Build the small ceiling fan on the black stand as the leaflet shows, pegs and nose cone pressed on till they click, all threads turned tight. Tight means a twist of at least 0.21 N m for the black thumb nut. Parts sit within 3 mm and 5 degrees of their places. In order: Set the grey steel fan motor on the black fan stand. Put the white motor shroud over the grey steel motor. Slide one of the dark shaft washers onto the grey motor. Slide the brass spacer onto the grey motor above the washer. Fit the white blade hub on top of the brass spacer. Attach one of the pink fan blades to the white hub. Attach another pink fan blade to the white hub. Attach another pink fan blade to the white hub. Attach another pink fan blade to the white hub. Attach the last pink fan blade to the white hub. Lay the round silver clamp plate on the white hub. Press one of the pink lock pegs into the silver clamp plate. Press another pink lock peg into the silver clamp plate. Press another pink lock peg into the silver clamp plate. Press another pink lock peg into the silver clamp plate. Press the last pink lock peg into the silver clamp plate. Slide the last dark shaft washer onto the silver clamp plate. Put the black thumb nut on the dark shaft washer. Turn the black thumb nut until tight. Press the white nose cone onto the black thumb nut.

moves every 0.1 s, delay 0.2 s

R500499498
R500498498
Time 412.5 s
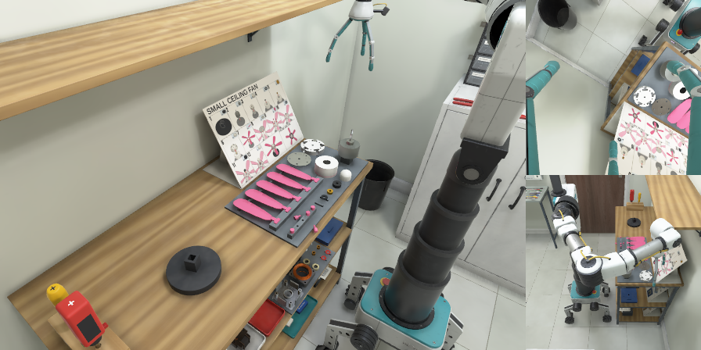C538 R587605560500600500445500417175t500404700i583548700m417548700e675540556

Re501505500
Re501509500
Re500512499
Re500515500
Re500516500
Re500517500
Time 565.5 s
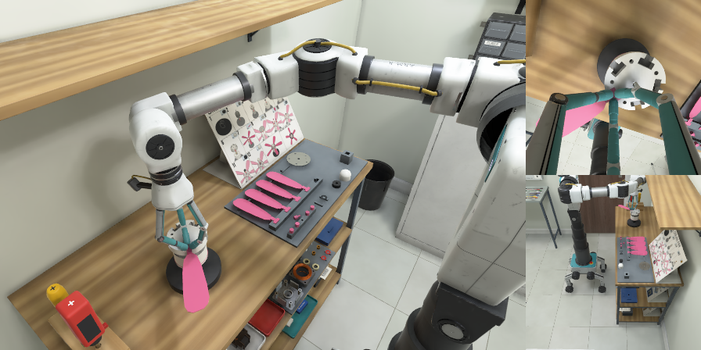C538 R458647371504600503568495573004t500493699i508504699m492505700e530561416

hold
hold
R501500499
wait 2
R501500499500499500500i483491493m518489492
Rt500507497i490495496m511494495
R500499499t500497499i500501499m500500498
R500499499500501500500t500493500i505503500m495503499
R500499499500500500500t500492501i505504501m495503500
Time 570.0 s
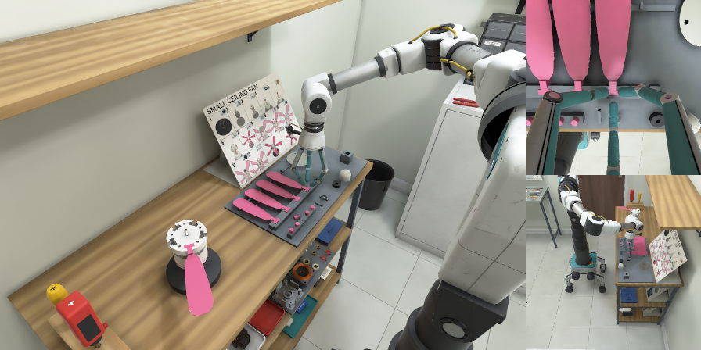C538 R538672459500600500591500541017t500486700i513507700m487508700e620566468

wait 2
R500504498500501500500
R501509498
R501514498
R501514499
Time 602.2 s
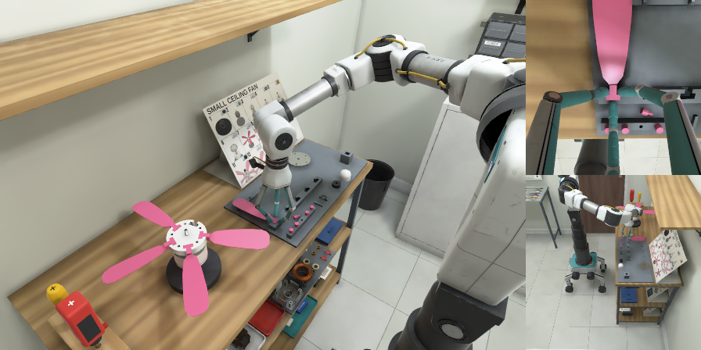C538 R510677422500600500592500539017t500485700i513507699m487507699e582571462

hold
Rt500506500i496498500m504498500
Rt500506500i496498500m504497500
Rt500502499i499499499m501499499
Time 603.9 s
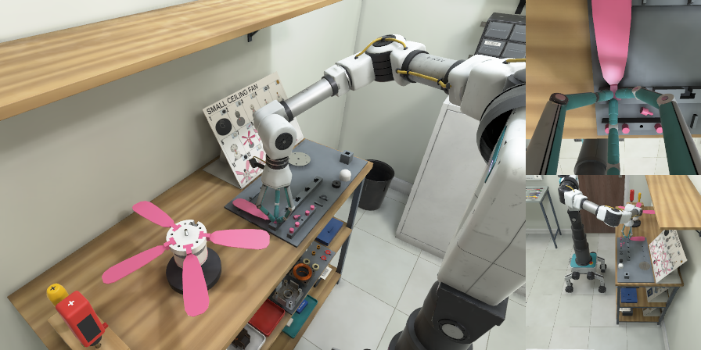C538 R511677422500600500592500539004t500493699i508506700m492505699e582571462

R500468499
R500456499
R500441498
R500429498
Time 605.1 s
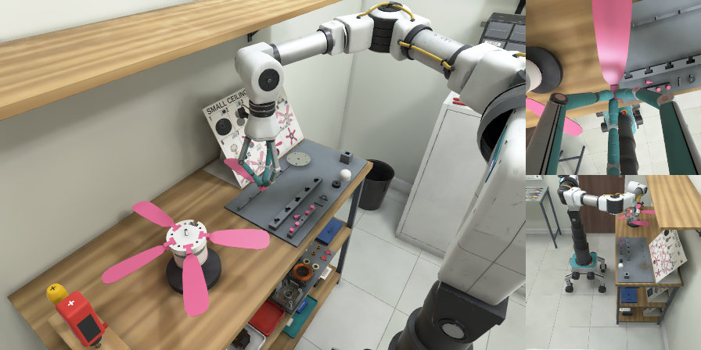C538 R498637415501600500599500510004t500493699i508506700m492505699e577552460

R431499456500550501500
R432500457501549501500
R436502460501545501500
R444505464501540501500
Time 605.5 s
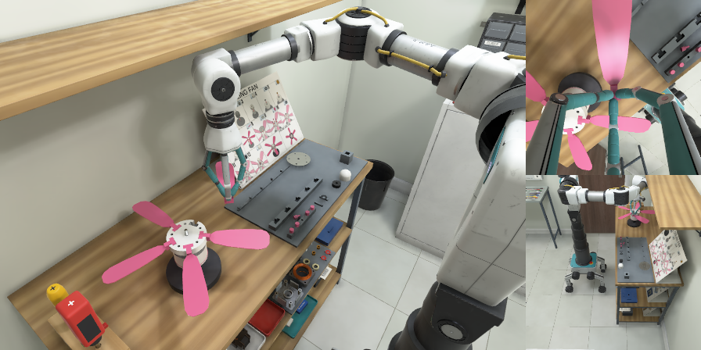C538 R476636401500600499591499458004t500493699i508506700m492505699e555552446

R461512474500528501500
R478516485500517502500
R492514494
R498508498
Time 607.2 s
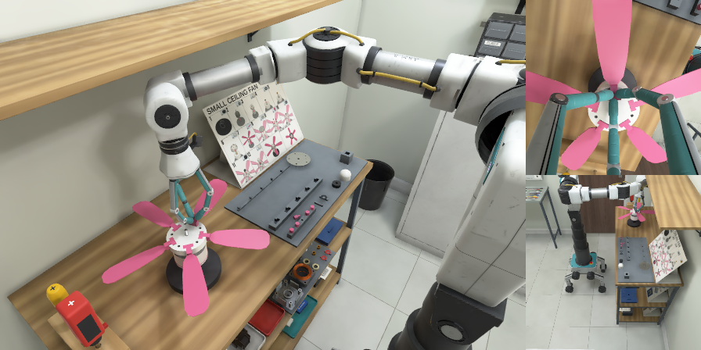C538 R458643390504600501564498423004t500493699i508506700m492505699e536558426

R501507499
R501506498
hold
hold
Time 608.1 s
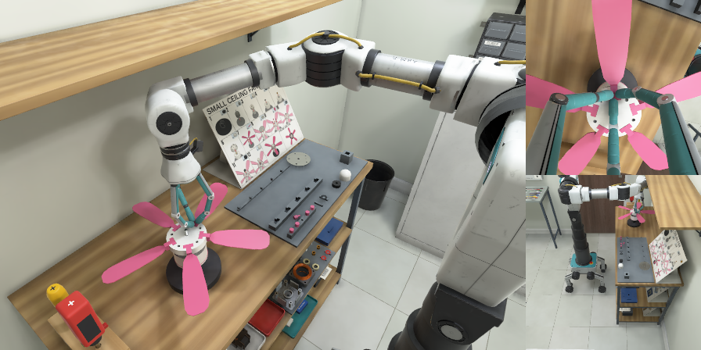C538 R458646390504600501564498423004t500493699i508506700m492505699e536559425

R500498498500501500500t500492501i504502500m495502501
R501494498t500492501i505503500m495504501
R501488498
R501484499m498501500
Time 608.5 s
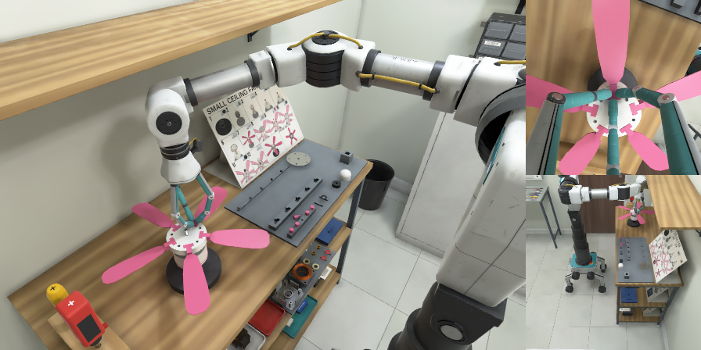C538 R458646390504600501564498423014t500486700i511507699m489506700e536559425

R500483499
R500487499
hold
hold
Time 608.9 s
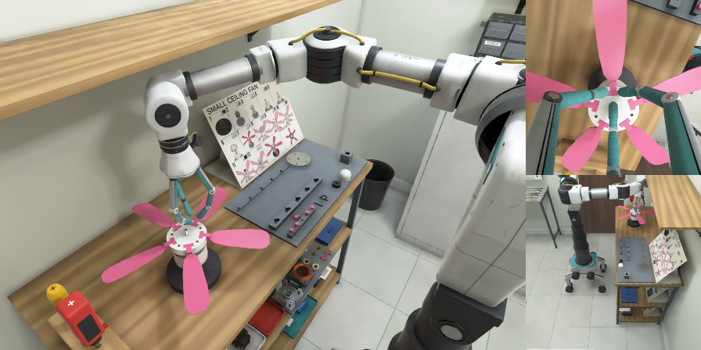C538 R458642390504600501564498423018t500485700i513508699m487507700e536557426

hold
hold
R506499506500503500500t500498500i502501500m498501500
R512499515500507500500t500492500i507504500m493504500
R523499530501513500500t500487500i511506500m489507500
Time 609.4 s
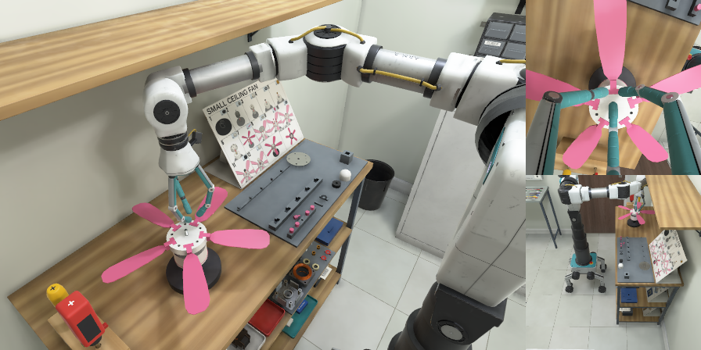C538 R458641390504600501564498423018t500485700i513508699m487507700e536556426

R532499543501518501500t500484500i514508500m486508500
R540499554501523501500t500484500i515508500m485509500
R545499560500526501500t500484500i515509500m485509500e549493548
R548499563500527500500t500484500i515509500m485509500
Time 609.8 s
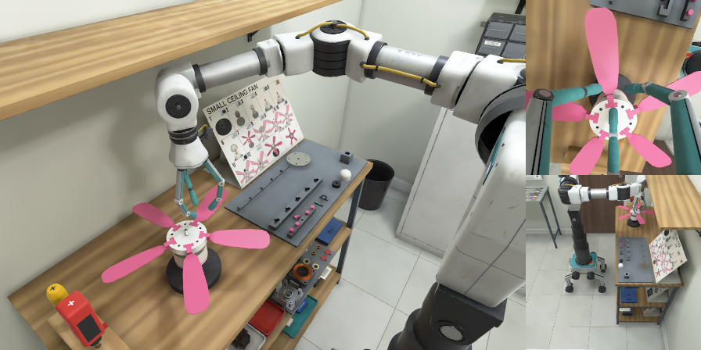C538 R463641397504600501555499416045t500471700i525514700m475514700e542555433

R549499564500528500500t500483500i515509500m485508500
R549499564500528500500t500487500i511506500m489506500
R548500564500528500500
R547504564501528500500
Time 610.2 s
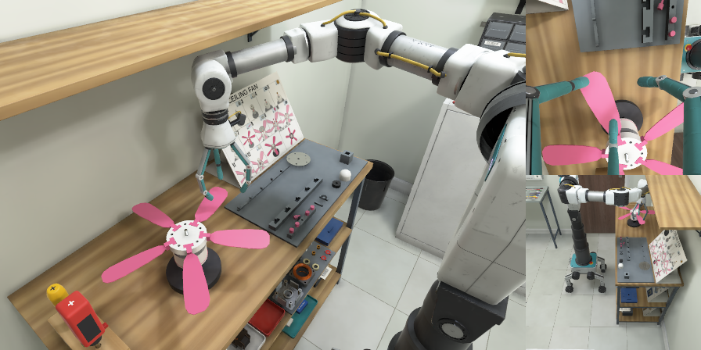C538 R477641418502600500529500404090t500448700i544526700m456526700e558553449

R546510564501528500500
R544516563501528500500
R543521563500528500500
R543524563500529500500e545510515
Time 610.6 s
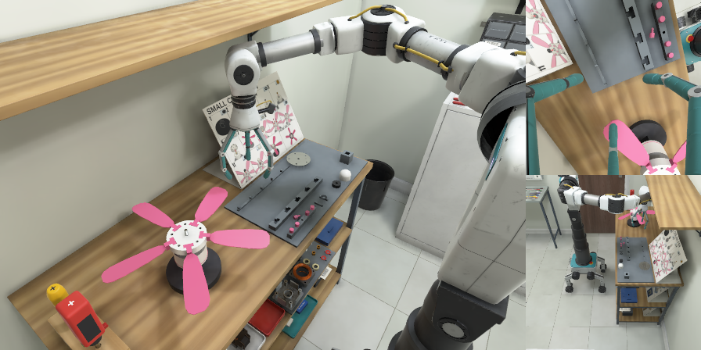C538 R492642439502600500498500400103t500441700i550529700m450529700e576553460

R543525564501529500500
R543526563501529500500
R543525563501528500500
R543526563501528501500
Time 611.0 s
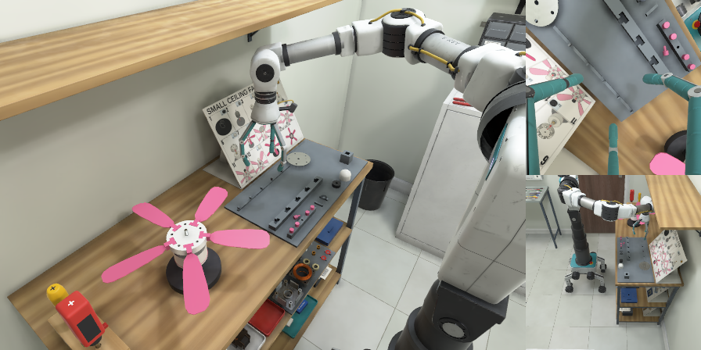C538 R505650460501600499467500406103t500441700i550529700m450529700e591556465

R543525563501528501500
R543526563501528501500
R542526562501527500500
R539530557501522500500
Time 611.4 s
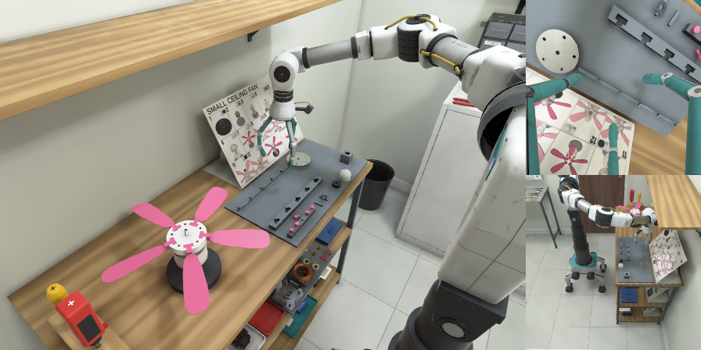C538 R518658480501600499440500420103t500441700i550529700m450529700e603561468

R533533550501516500500
R526531537
R519526526501505500500
R511516514
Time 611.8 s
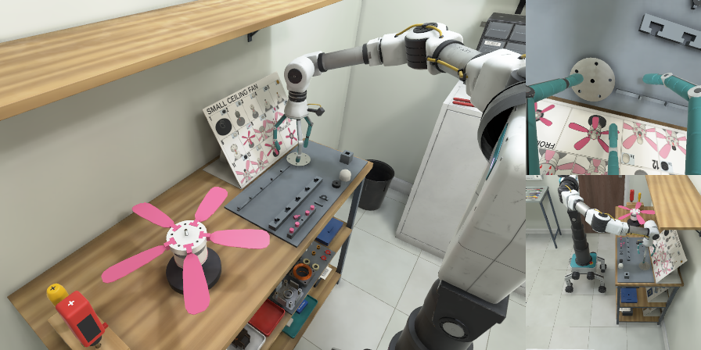C538 R531669501500600499420500439103t500441700i550529700m450529700e609568468

hold
hold
hold
hold
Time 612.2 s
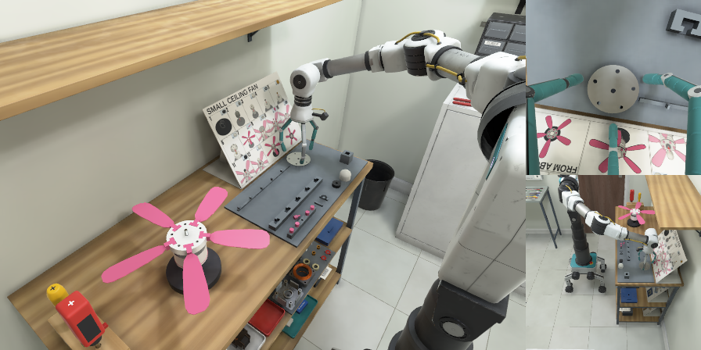C538 R535675507500600500419500442103t500441700i550529700m450529700e609570468

hold
hold
R500498498
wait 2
R500502497
R500507497
R501512497
R501513498
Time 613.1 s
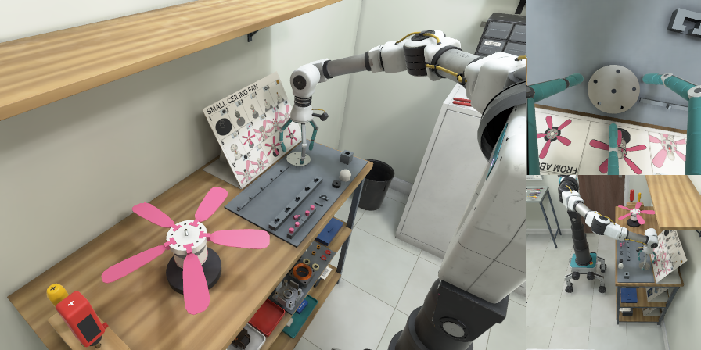C538 R535676507500600500419500442103t500441700i550529700m450529700e609570468

R501509498
hold
R500501498
hold
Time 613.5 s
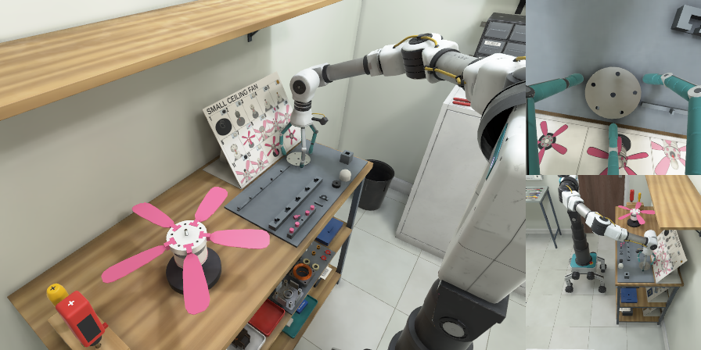C538 R535680506500600500419500442103t500441700i550529700m450529700e608572468

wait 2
Rt500502500i498499500m502499500
Rt500504500i496498500m504498500
hold
Rt500504500i496498500m504498500
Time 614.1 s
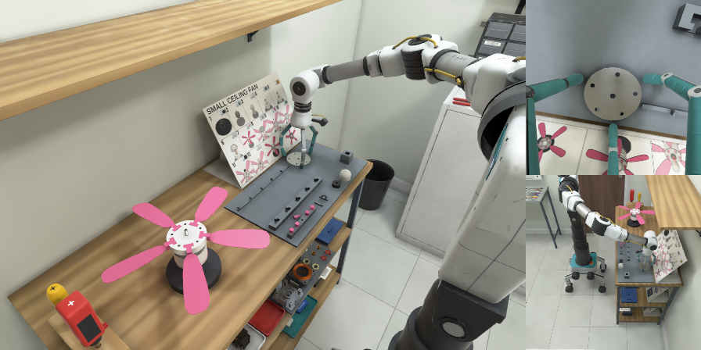C538 R535680506500600500419500442102t500442700i550529700m450529700e608572468

Rt500504500i496498500m504498500
Rt500504500i496497500m504498500
Rt500505500i496497500m504498500
Rt500505500i496497500m504498500
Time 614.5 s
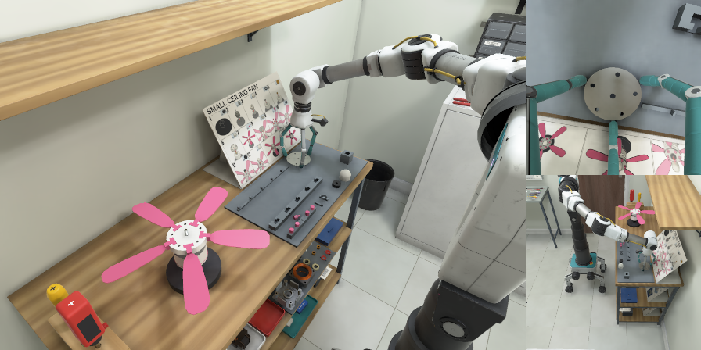C538 R535680506500600500419500442091t500447700i545526700m455526700e608572468

Rt500502499i497498499m503498499
Rt500505499i491495499m509494499
Rt500506499
R501499499t500509499i490494499m510494499
Rt500508500i489494499m510495499
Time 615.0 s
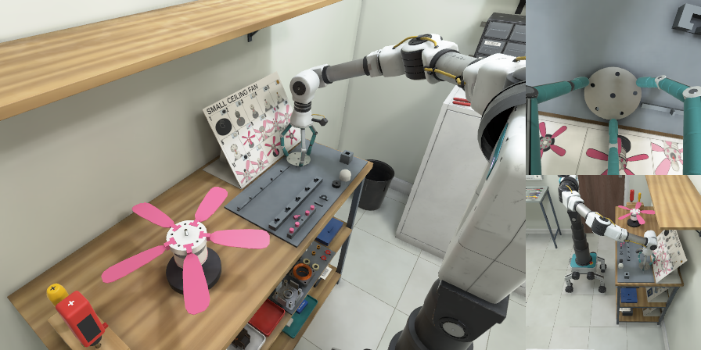C538 R535680506500600500419500442077t500454699i538521699m461522699e608572468

Rt500509500i488494499m512494499
Rt500510499i486493498m513493498
Ri486492498m514492498
hold
R500499498
R500491498
R499480496
R494467489e504483502
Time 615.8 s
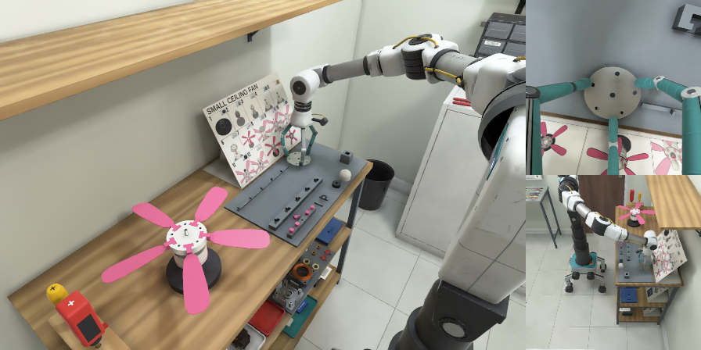C538 R535680506500600500419500442076t500455699i538522699m461522699e608572468

R487459477
R476458460
R466462447
R460465438
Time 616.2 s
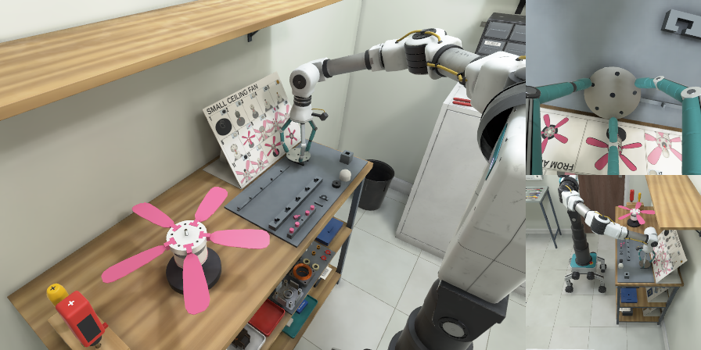C538 R534672504500600500419500442076t500455699i538522699m461522699e610568468

R458467434
R457468432e473484497
R458468432
R457468432
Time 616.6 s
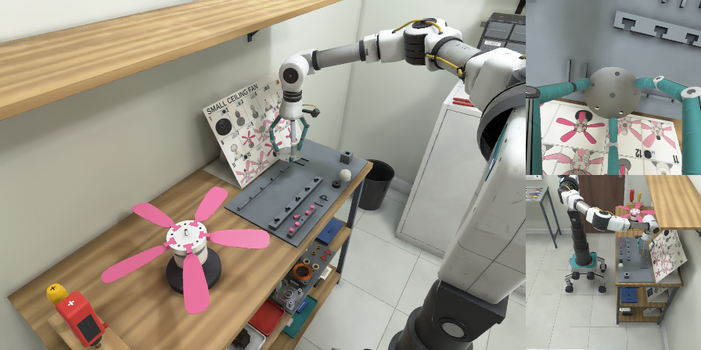C538 R521660484500600500419500442076t500455699i538522699m461522699e604561468

R458469432
R458469432
R458469432
R457469433e455485485
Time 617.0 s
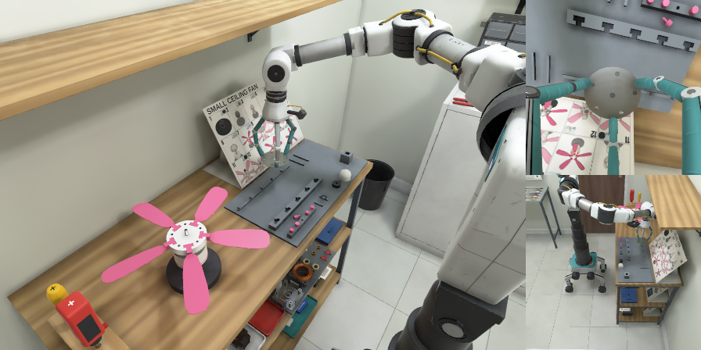C538 R509652465500600500419500442076t500455699i538522699m461522699e595557466

R457471432
R456477431
R456484430
R456492429
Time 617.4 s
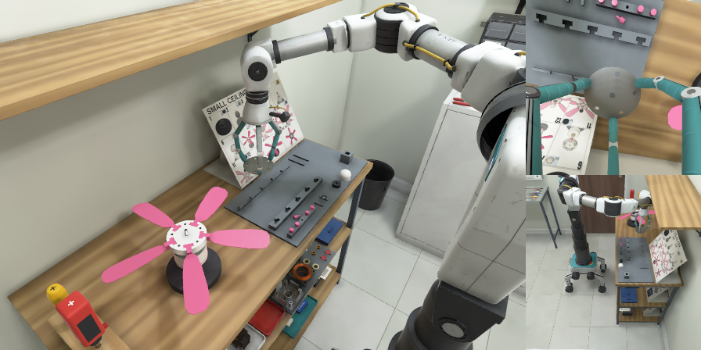C538 R494641441500600500419500442076t500455699i538522699m461522699e577551460

R455496428499501500500
R454498428
R454498428
R454498428500500501500
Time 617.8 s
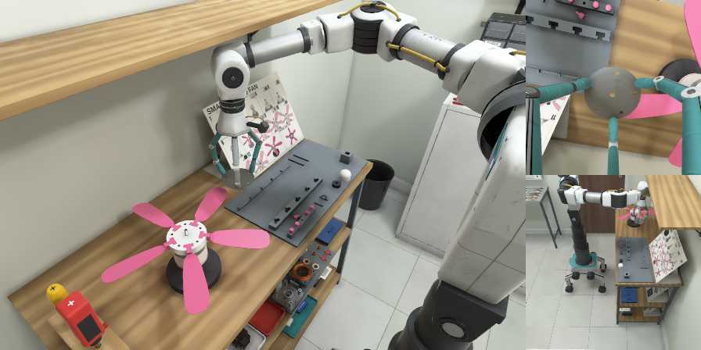C538 R482639422501600500419501442076t500455699i538522699m461522699e563550452

R455499428
R457499431
R460499436
R469502450
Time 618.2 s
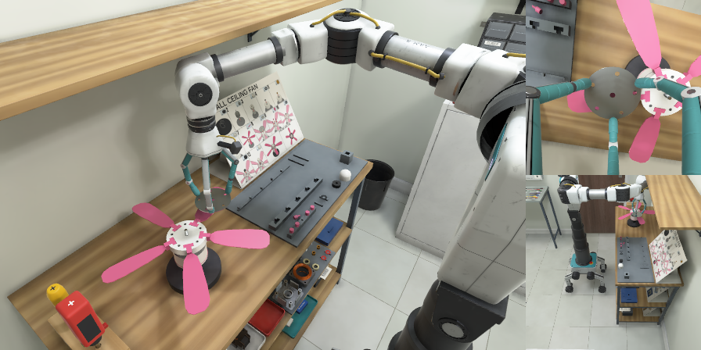C538 R465639397501600500418500442076t500455699i538522699m461522699e542552433

R479505465
R489506481
hold
hold
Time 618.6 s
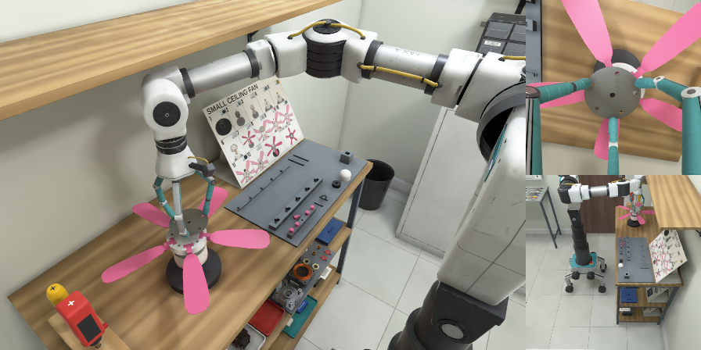C538 R456639382501600500418500442076t500455699i538522699m461522699e535554423

hold
hold
hold
hold
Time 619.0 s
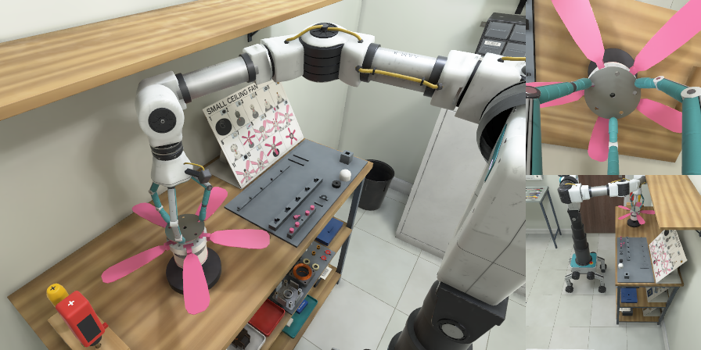C538 R455641380500600500418500442076t500455699i538522699m461522699e533555422

R501499499
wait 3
R500500499499500500500
R500501499
R500502499
R501503499
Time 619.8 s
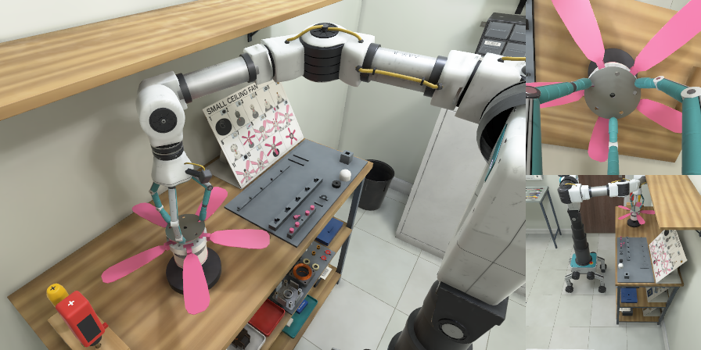C538 R455641380500600499418499442076t500455699i538522699m461522699e534555422

R501503498
R501503498
R500503498
R500504498
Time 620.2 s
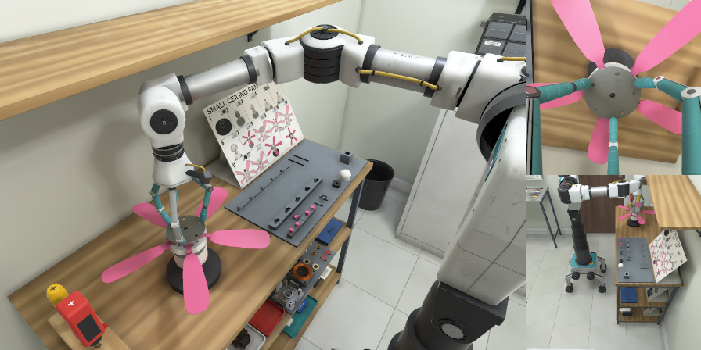C538 R455642380500600499418499442076t500455699i538522699m461522699e534556422

R500505499
R500506499
R501507499
R501507499
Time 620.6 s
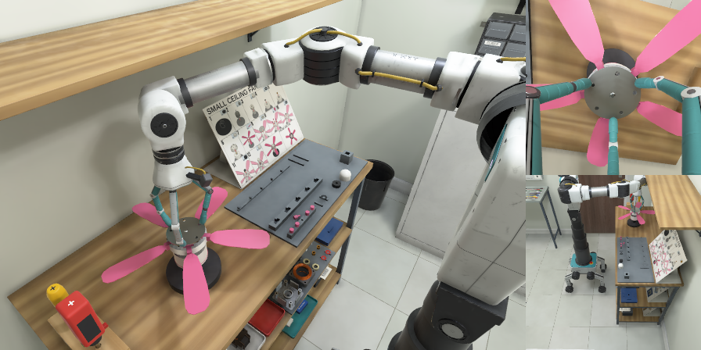C538 R455644380500600499418499442076t500455699i538522699m461522699e534557422

R501506498
hold
hold
R500499499
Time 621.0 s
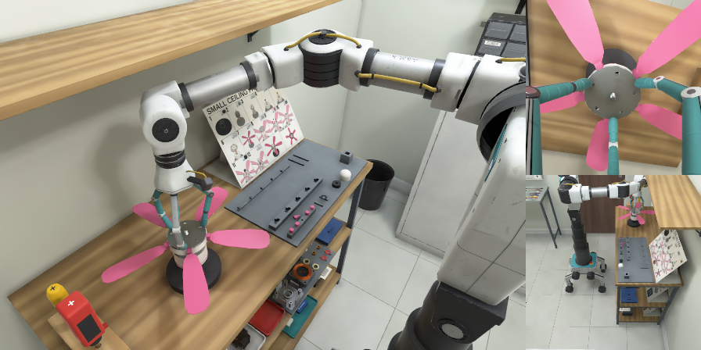C538 R455646380500600498418499442076t500455699i538522699m461522699e534558422

hold
hold
R500499499500499499500
Rt500506500i490495499m510495499
Rt500496500i501501500m499501500
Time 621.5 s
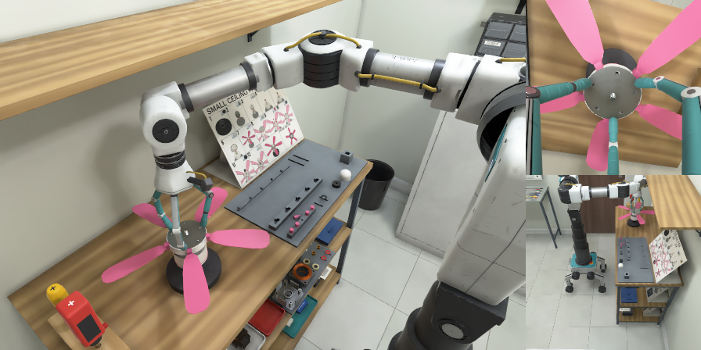C538 R455646380500600499418499442076t500455699i538522699m461522699e533558422

R500498498500501500500t500488500i510506500m490506500
R501494498t500486500i513508500m488507500
R501489499m488507500
R500484499t500497500i504502500m496502500
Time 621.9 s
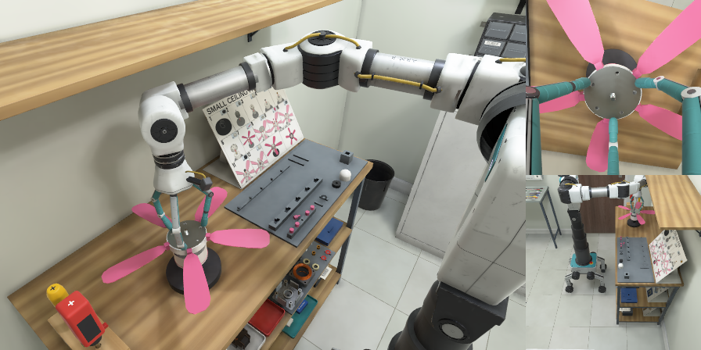C538 R455646380501600499419500442083t500450699i541524699m459524699e533558421

R500483499
R500487498
hold
hold
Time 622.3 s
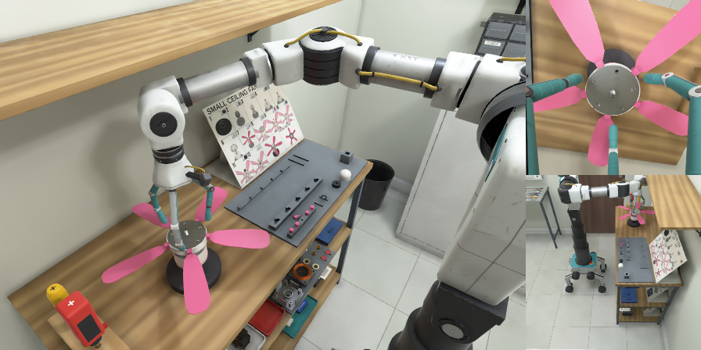C538 R455643380500600498418499443105t500441699i551529699m449530699e534556422

hold
hold
R509499503500499500500t500506500i495497500m505497500
R518499509500498500500t500512500i490494500m510495500
R534499520500496500500t500512500i490494500m511494500e524491534
